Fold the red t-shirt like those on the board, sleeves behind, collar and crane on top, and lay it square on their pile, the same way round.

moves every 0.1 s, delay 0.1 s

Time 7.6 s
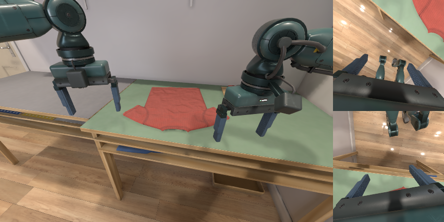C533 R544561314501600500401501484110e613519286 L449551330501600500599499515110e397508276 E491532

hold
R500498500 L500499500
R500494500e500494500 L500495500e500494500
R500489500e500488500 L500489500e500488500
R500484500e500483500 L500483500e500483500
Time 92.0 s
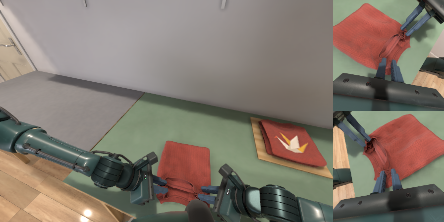C539 R526625293445576536552498585017e625569244 L497625298563577512516503401015e394554303 E511539

R499501493499497500500 L498500493497503500500
R499501494499498500500 L498500494
R499500496 L499501496499501501500
hold
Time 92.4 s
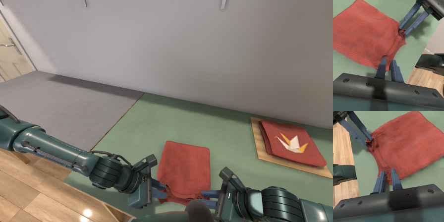C539 R526625290444576532549500587017e625569244 L496626295563577508512500401015e393553303 E511539

hold
hold
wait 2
R500499500500500500525 L500499500500500500527
R500498500 L499497500
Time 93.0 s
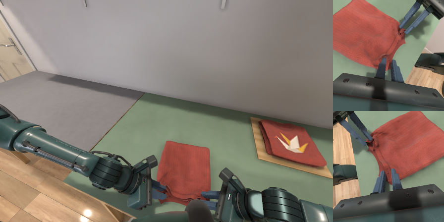C539 R526625290444576532549500587020e625569244 L496626295562578507512499401015e394553303 E511539

R503493499 L496493500
R506489497 L494489499
R507489496499499499500e506486498 L494489499500501501500e495485498
R506491498498498499500 L494490501500502502500
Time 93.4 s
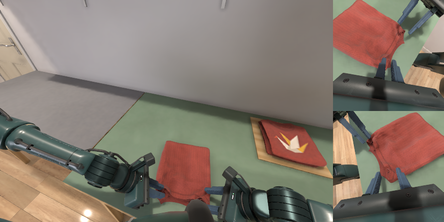C539 R528621289444577531549500587042e627565242 L494622295562578507512499401024e392548302 E511539

R506491501498497498500 L495491503499503503500
R506490503498497497500 L496490504499503503500e499484501
R506489506497497497500 L497490508499503503500e499487500
R506489510497496498500e500491506 L498490511499504503500e500488500
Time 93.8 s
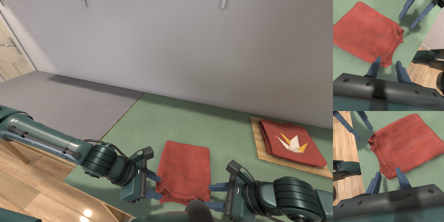C539 R530617290446580526545501589042e628560244 L492618297559581503507498400042e391542302 E511539

R506490515497496497500e499492511 L500491516499504504500e503487502
R506491518497496497500e498491515 L501492520499504505500e506491505
R506491523497496497500 L503492524499504505500e507494506
R506493526497496496500 L505493526498505504500e512491509
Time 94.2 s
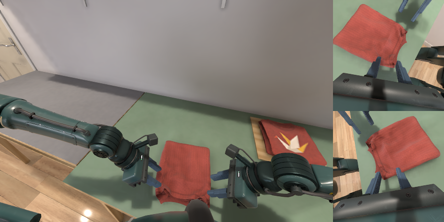C539 R533613297448583519539503592042e627556250 L493613306554584499501497400042e393537304 E511539

R506495530497495496500 L507495529498505504500e517489512
R505497533497495496500 L508496533499504505500e519493513
R504498534497496496500 L509498534499504505500
R504500535496496496500 L510500535499505505500
